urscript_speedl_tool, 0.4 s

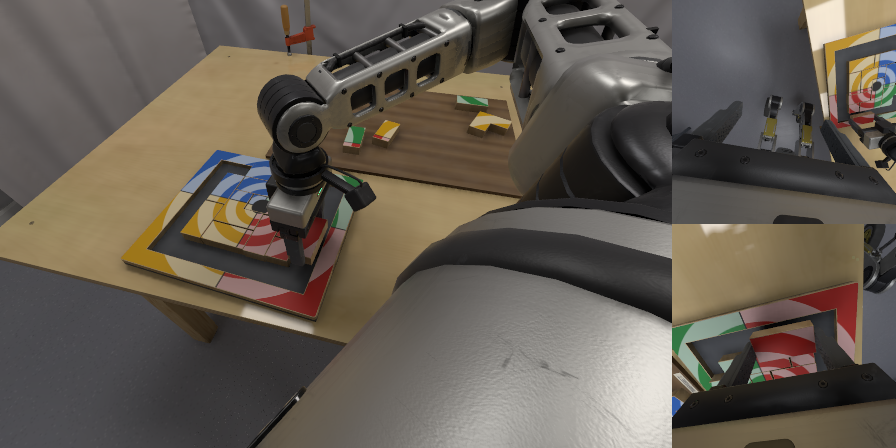R -44 373 273, 0 100 0, -30 0 -96, 78. L -327 122 87, 0 100 0, 70 0 72, 110. Base. Head -46 52. Camera 1191, 0 78 62, 100 0 0

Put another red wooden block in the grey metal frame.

speedl(in_tool([0.000, 0.001, 0.018, 0.00, 0.00, -0.02]), a=5) # right
rq_move(98) # right
speedl(in_tool([0.000, 0.000, 0.000, 0.00, 0.00, 0.00]), a=5) # left
rq_move(0) # left
set_base([0.000, 0.000, 0.000])
set_head([0.00, 0.00])
